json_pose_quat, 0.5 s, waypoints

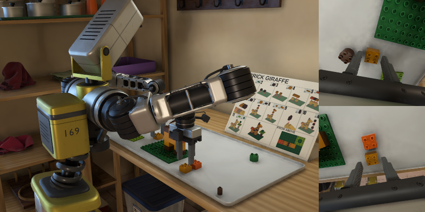R 303 -139 53, 0 0 -100, 14 -99 0, 45. L 395 184 32, 0 0 -100, -100 -7 0, 45. Base. Camera -346 -1005 549, 52 81 -27, 84 -54 -3
{"right": {"position": [0.303, -0.139, 0.053], "rotation": [0.002, 0.998, 0.068, 0.000], "gripper": 0.045}, "left": {"position": [0.395, 0.184, 0.032], "rotation": [0.001, 0.732, -0.681, -0.002], "gripper": 0.045}, "base": [0.000, 0.000, 0.000]}

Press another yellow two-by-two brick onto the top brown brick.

{"left": {"position": [0.395, 0.184, 0.023], "gripper": 0.000}}
